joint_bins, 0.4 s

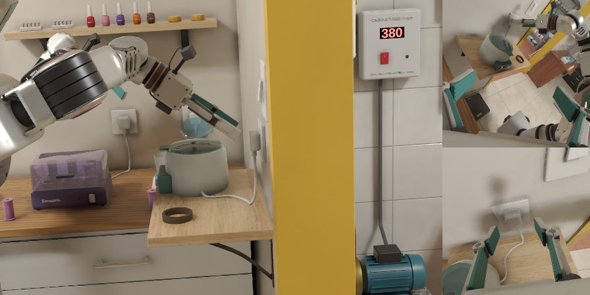R joints 126 14 -95 101 -148 101 58, 677 -16 186, 79 0 -62, 0 -100 0, 71. L joints -31 60 85 132 -67 89 -29, 353 369 222, 50 -79 -35, -68 -61 40, 144. Torso joints 204. Camera 625 -1469 527, 2 97 -26, 100 -4 -6

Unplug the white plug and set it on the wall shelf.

124 125 124 120 127 120 129 110 128 128 128 128 128 128 128 255 128
